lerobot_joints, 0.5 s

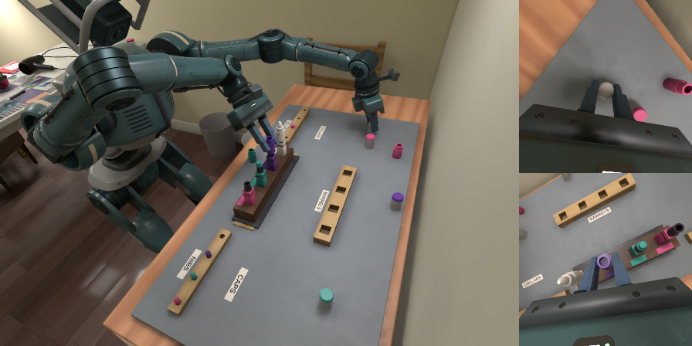R joints 124 1 -111 100 -91 77 111, 457 36 135, 54 -14 -83, -25 -97 0, 24. L joints 92 29 -96 44 84 -78 -134, 672 331 44, 22 13 -97, 50 -87 -1, 25. Torso joints 292. Base. Camera 752 -512 604, -39 63 -67, 89 43 -11
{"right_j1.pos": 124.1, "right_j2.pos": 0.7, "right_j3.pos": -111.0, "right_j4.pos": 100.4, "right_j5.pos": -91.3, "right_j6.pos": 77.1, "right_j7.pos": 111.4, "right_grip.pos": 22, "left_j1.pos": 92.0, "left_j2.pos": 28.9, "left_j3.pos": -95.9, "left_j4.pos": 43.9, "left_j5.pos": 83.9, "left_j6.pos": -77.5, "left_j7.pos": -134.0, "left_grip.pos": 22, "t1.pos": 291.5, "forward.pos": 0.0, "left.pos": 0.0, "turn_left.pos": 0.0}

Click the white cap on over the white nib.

{"right_j1.pos": 124.0, "right_j2.pos": 0.6, "right_j3.pos": -111.1, "right_j4.pos": 100.4, "right_j5.pos": -91.4, "right_j6.pos": 77.1, "right_j7.pos": 111.5, "right_grip.pos": 11, "left_j1.pos": 93.4, "left_j2.pos": 28.8, "left_j3.pos": -95.3, "left_j4.pos": 43.8, "left_j5.pos": 83.8, "left_j6.pos": -79.3, "left_j7.pos": -134.4, "left_grip.pos": 12, "t1.pos": 291.4, "forward.pos": -0.1, "left.pos": 0.1, "turn_left.pos": 0.0}
